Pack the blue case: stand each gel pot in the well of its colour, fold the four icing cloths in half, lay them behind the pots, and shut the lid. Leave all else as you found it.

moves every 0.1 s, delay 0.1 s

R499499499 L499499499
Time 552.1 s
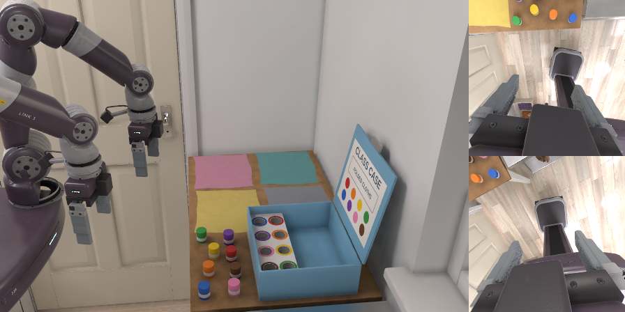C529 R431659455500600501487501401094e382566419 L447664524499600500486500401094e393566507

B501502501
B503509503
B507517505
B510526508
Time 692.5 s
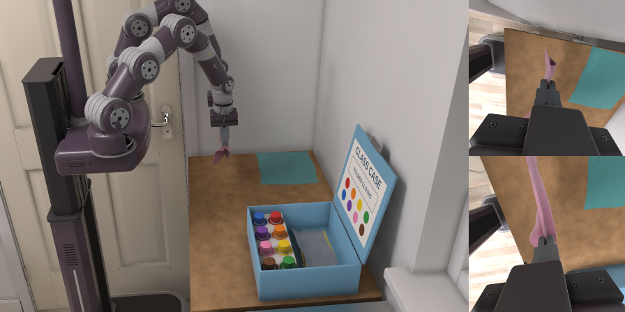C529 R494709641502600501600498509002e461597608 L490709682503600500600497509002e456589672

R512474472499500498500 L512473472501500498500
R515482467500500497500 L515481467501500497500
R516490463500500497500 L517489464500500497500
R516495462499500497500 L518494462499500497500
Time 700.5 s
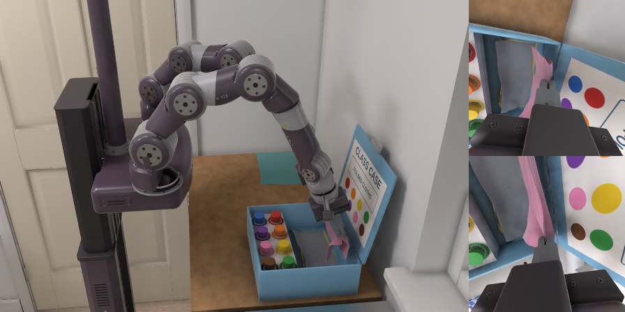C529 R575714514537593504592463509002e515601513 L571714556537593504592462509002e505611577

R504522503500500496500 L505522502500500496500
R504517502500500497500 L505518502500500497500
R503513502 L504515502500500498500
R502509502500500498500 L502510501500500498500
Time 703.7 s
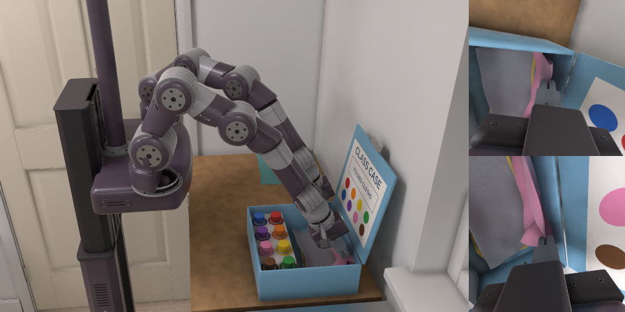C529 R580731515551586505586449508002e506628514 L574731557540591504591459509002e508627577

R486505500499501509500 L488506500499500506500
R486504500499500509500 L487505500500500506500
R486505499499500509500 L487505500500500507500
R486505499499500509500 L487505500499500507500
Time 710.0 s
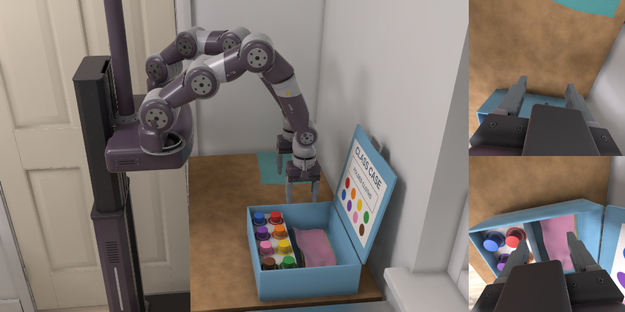C529 R554719562500600500600500509068e518601563 L550719604500600500600500509068e505614627

hold
hold
hold
hold
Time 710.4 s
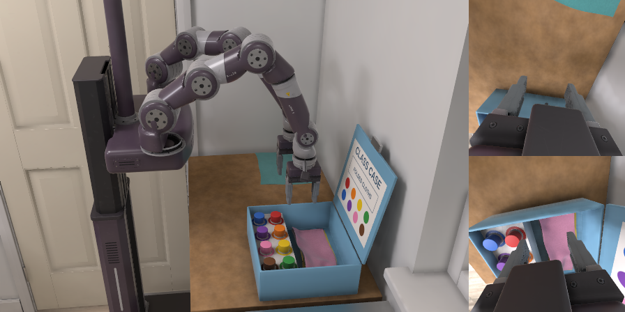C529 R554719563500600500600500509068e518601563 L550719605500600500600500509068e505613627

hold
hold
R499499508 L499499509
R499499518 L499499518
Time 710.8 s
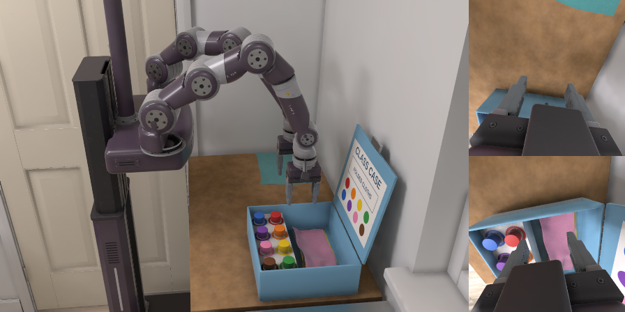C529 R554719562500600500600500509068e518601563 L550719604500600501600500509068e505613627

R499499530 L499500529
R498500538 L499500538
R498500545 L499500546
R499500549 L499500550
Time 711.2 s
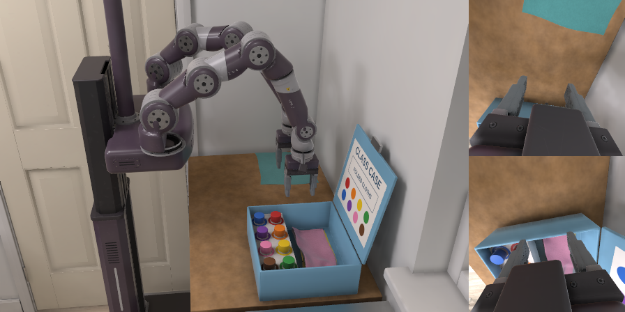C529 R554719576500600500600500509068e518601571 L550720618500600500600500509068e506611634

R499501551 L498500551
R498501552 L499500551
R499502551 L499502551
R499503551 L499503551
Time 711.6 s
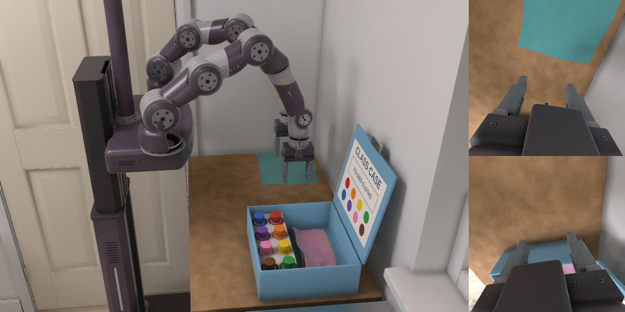C529 R554720598500600499600500509068e517603584 L550720639500600500600500509068e507607646

R499505550 L500506551
R500507550 L501508550
R501510550 L501510550
R501511549 L501511549
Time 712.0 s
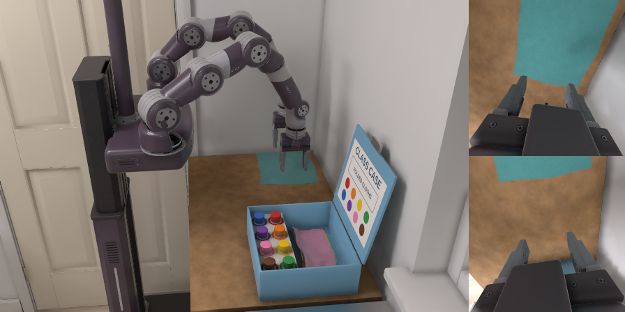C529 R554723619500600499600501509068e516609598 L550723661500600499600500509068e508608659

R501512548501500499500 L502511549
R501513547 L502513548
R501515544 L502516545
R500519539 L502519539
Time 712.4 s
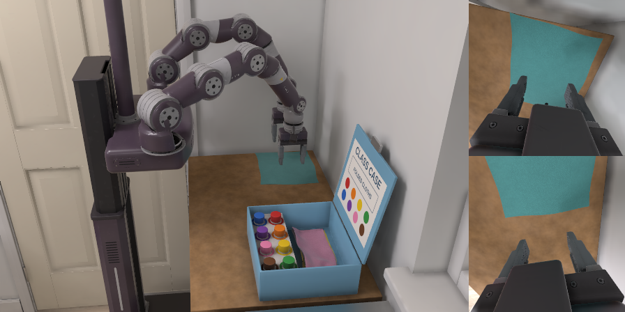C529 R554729640500600499600500509068e514620609 L551729682500600499600500509068e510614672

R500526528 L501525527
R501531516 L500530516
R500531506 L500531507
R500528500 L501528501
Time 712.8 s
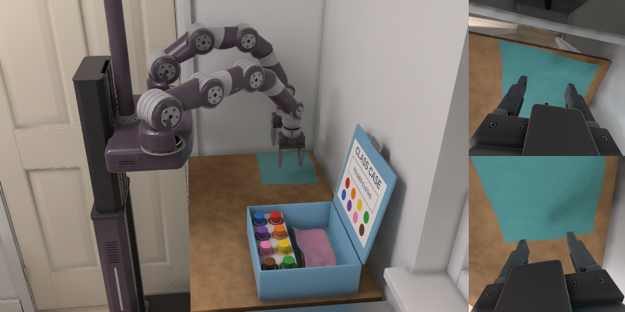C529 R554741651500600499600500509068e513637616 L551741693499600499600501509068e512624681

R500524499 L500525498
R499521499 L499521498
R499517499 L499517499
R499513499 L499513499
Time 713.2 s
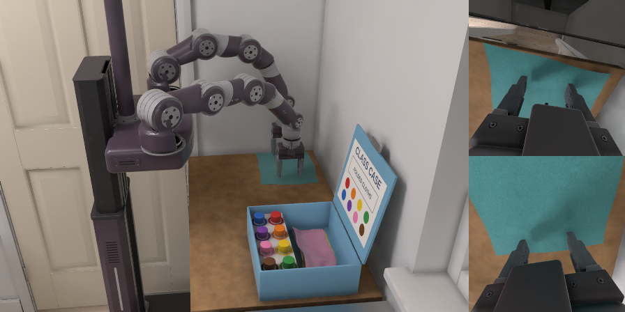C529 R554751651500600500600500509068e513648616 L551751693499600500600501509068e514634682

R499508498 L499509499
R499505498 L500505499
L499502499
hold
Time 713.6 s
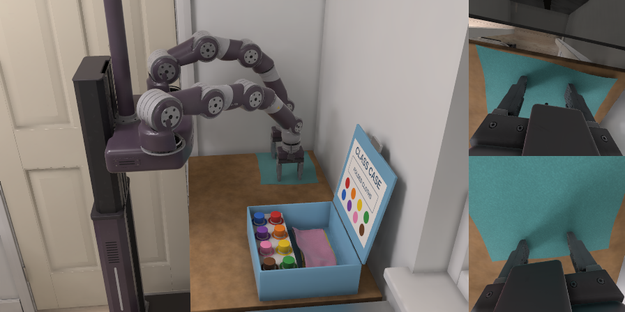C529 R554754651500600500600500509068e512653616 L551755693500600500600500509068e514639682

hold
R500501499500500500490 L499502499500500499492
R499502499500500500490
hold
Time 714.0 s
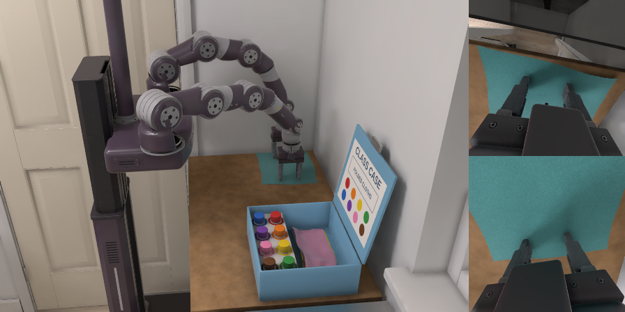C529 R554754651500600500600500509059e512653616 L551755693500600500600500509061e514639682

R500502499500500500503 L501502499
R500502499500500500496 L501502499500500500494
hold
hold
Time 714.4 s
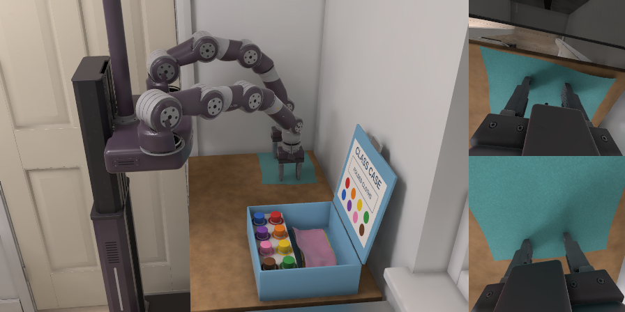C529 R554754651500600500600500510056e512654616 L551755693499600500600501509055e514639682

hold
R499501499500500499490 L500501499500500499493
R499501499500500499490
R500501499500500500503
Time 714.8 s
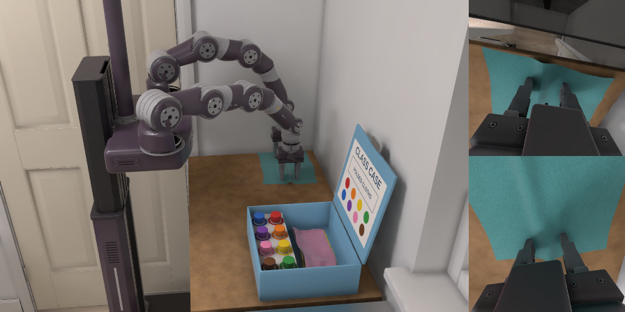C529 R554754651500600500600500510046e512653616 L551755693500600500600500509049e514639682

hold
hold
hold
R499499499 L500499499500500500500
hold
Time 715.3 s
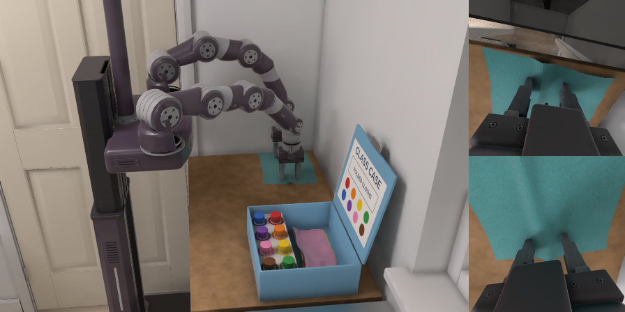C529 R554754651500600500600500510049e512654616 L551755693500600500600500509049e514639682

hold
L499499499500500499503
hold
R499499499500500500490 L499499499500500500490
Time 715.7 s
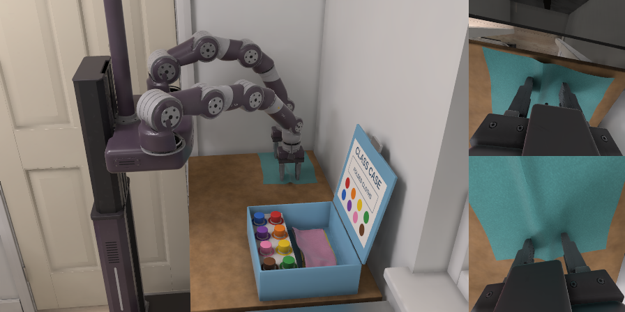C529 R554754651500600500600500510049e512653616 L552755693500600500600500509049e514639682

R499500499500500500490 L499500499500500500490
R499501499500500500503 L499501499
hold
R499501499
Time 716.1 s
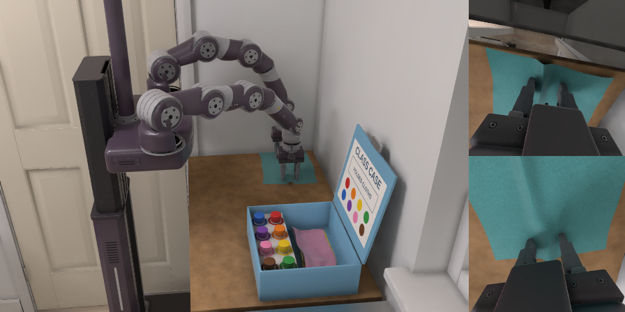C529 R554754651500600500600500510041e512654616 L552755693500600500600500509041e514639682

hold
R499501499501500500490 L499501499501500500493
R499501499501500500490
R499501499500500500497
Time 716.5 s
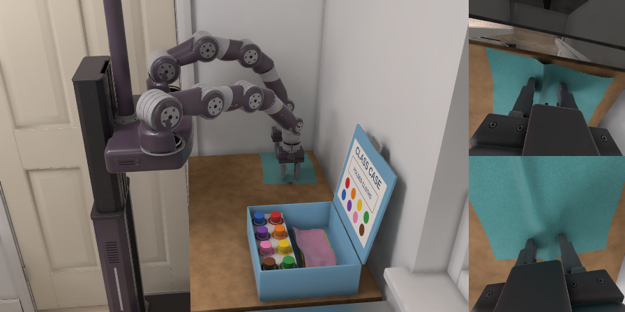C529 R554754651500600500600500510037e512654616 L551755693500600500600500509035e514639682

hold
hold
R499501499500500500492 L499501499500500499492
hold
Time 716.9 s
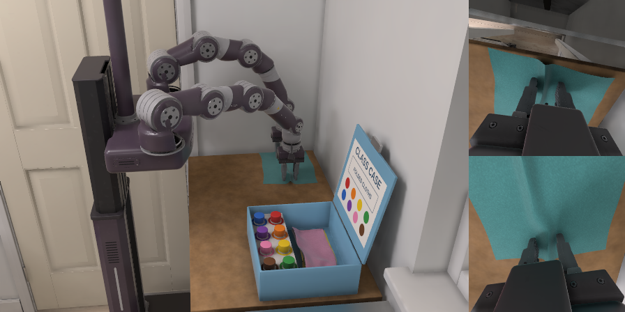C529 R554754651500600500600500510034e512654616 L551755693500600500600500509034e514639682

hold
hold
R499501499500500500490 L500501500500500500492
R499501499500500500490
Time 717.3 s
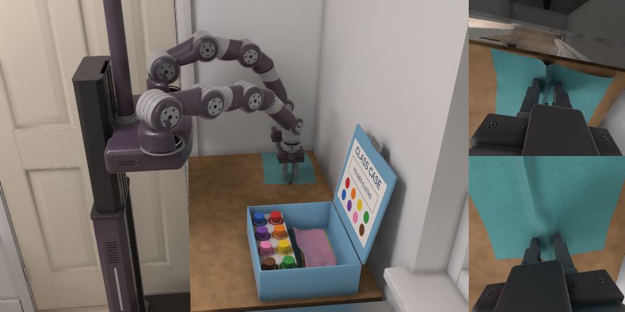C529 R554754651500600500600500510026e512654616 L551755693500600500600500509026e514639682

R499501498500500500503
R499501498500500500493 L500501500500500500491
R499501499500500500490 L500501499500500500491
hold
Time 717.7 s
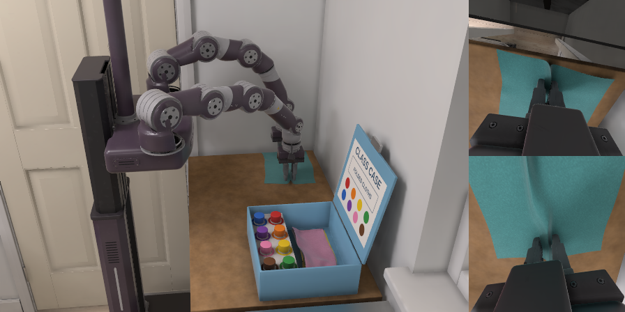C529 R554754651500600500600500510018e512654616 L551755693500600500600500509010e514639682

hold
hold
R499501498500501500495 L499501499500499499495
R499501498500501500495 L499501499500499499495
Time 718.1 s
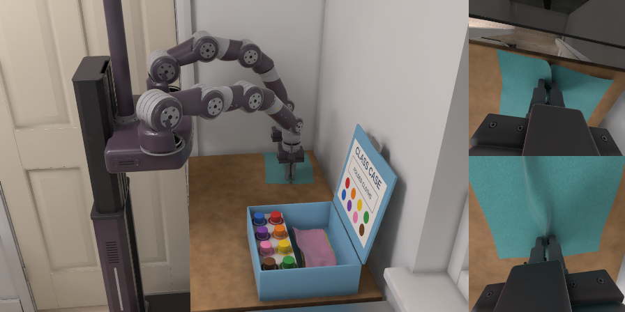C529 R554754651500600500600500510002e512654616 L551755693500600500600500509002e514639682

R499501498500500500500 L499501499500500500500
hold
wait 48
L501498500500500500510
L502496500500500500524
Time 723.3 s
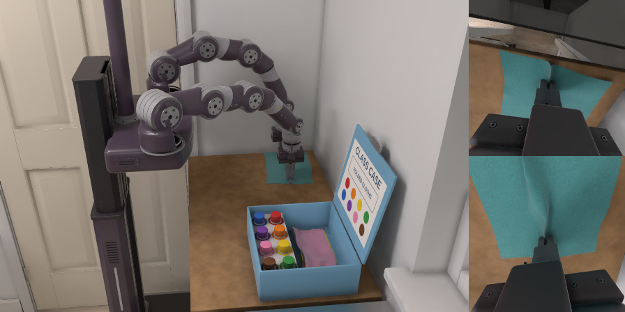C529 R554754651500600500600500510002e512654616 L551755693500600500600500509002e514639682

L505495500
L507495499501500501510
L506497499
L505499500
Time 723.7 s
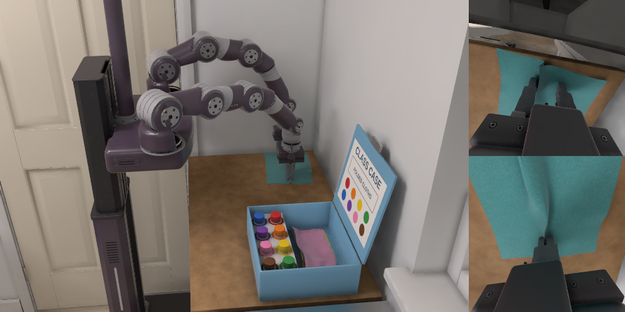C529 R554754651500600500600500510002e512654616 L554753693499600500600501509036e515639682

L502502500
L501503499500500500500
L500503499
L499504499
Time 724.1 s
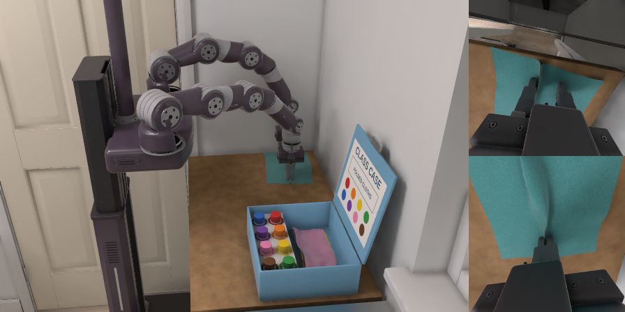C529 R554754651500600500600500510002e512654616 L555754693499600500600501509036e515641681

L499502499500500500500
hold
hold
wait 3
L497502499500500501492
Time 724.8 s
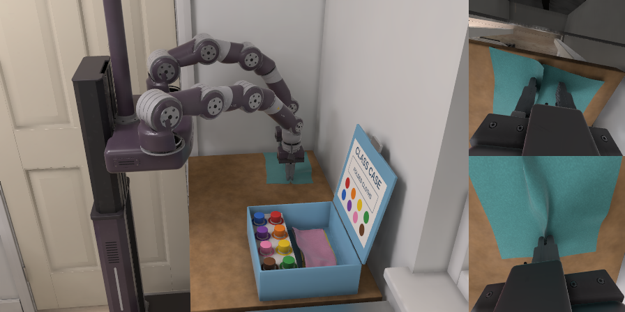C529 R554754651500600500600500510002e512654616 L555755693499600500600501509036e515641681

L496502499500500501490
L495502499500500501490
L493502498500500501490
L492502498
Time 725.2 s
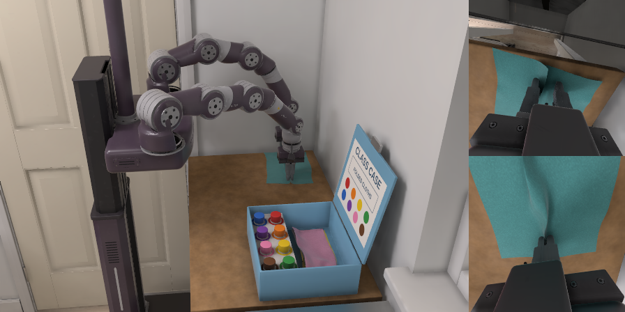C529 R554754651500600500600500510002e512654616 L555755693499600500600501509027e515641681

L492502498500500501490
L492502499500500501492
L492502498500500501492
L492503498500500501495
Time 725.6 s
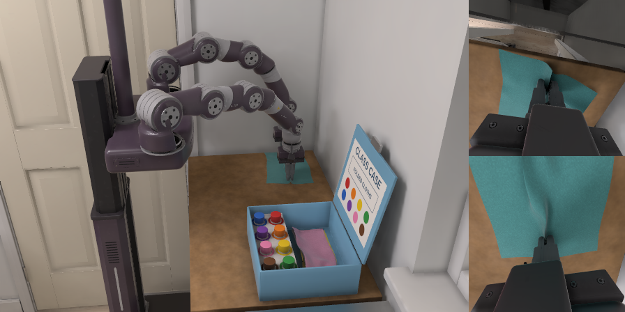C529 R554754651500600500600500510002e512654616 L553755693499600500600501509008e515640682

L492503498
L493503499
hold
hold
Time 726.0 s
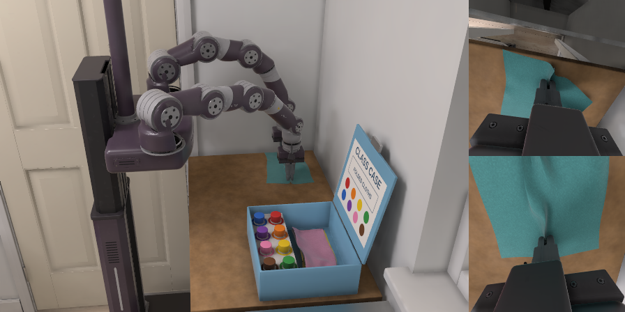C529 R554754651500600500600500510002e512654616 L552755693500600500600500509003e515639682

R499498498 L495499499
R499494498 L494496499
R498489498 L497490499
R498484498 L498483499500500500500
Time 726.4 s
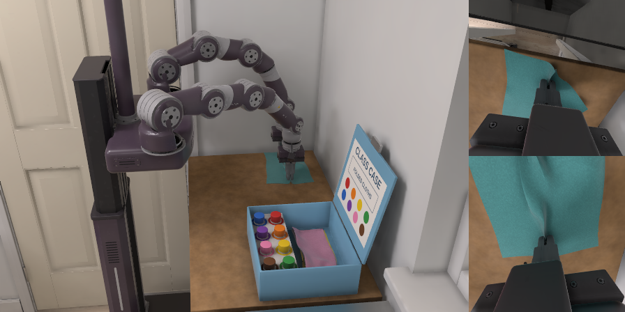C529 R554753651500600500600500509002e512652616 L551754693499600500600501509003e514638682

R498480498500500499500 L498478498500500499500
R498476498 L498475499
R499471499 L498470499500500499500
R499467499 L498466499
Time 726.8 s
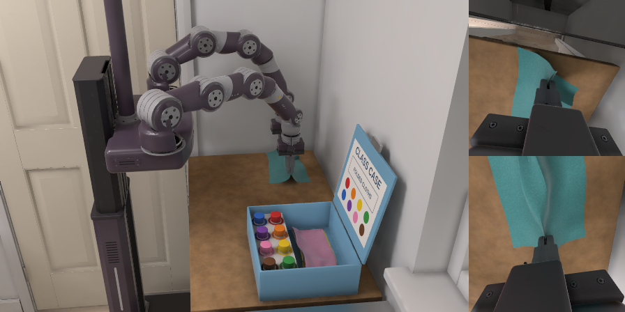C529 R554744651501600501600499509002e513643617 L551744693500600500600500509003e513630681

R498463498 L498462498500500499500
R498460496500500499500 L497459496500500499500
R497458494500500498500 L496458494500500499500
R496459492500500498500 L496459492500500498500
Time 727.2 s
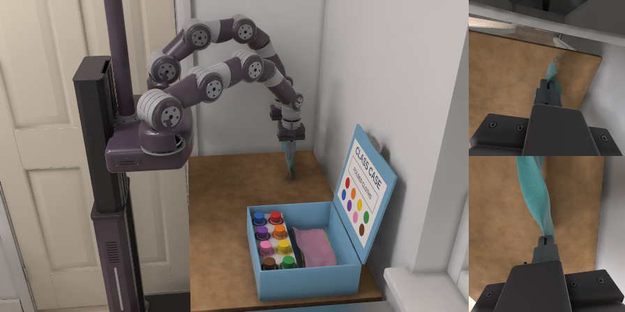C529 R554728651502600501600498509002e512628616 L550728692502600500600498509003e509616680

R496460490500500498500 L496459490500500497500
R497460488500500497500 L496460488501500497500
R497460486500500497500 L496460486501500498500
R496462483499500497500 L495462483500500498500
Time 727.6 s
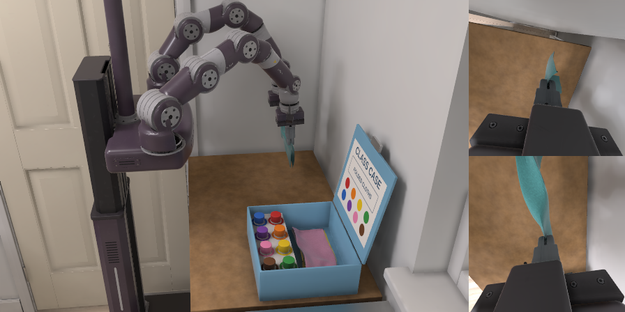C529 R553711647507600502599493510002e508611612 L549711688507600501599493509003e502601676

R496467477499500497500 L496466478500500497500
R497472471500500497500 L496471471500500497500
R498480465500500498500 L497479464500500497500
R498488461500500498500 L498487460500500498500
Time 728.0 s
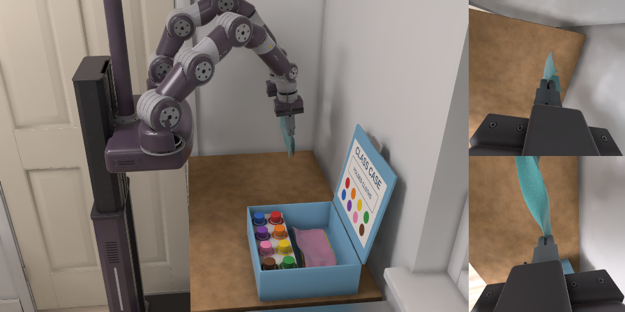C529 R552698636512599502599488510002e503597605 L548698678512599502599488509003e494590670

R498494459500500498500 L499493458500500498500
R499496459500500498500 L499496458499500498500
R499497460499500498500 L498497459499500498500
R498497463 L498498462500500498500
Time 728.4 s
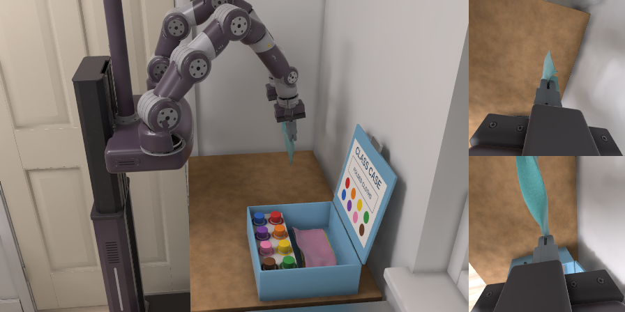C529 R552695619515599503598485509002e501589595 L548695661515599502598485509003e491587661

R498497469499500499500 L498498468
R499497475500500499500 L498497474499500499500
R499498482500500499500 L499498481499500499500
R498499489 L499499488
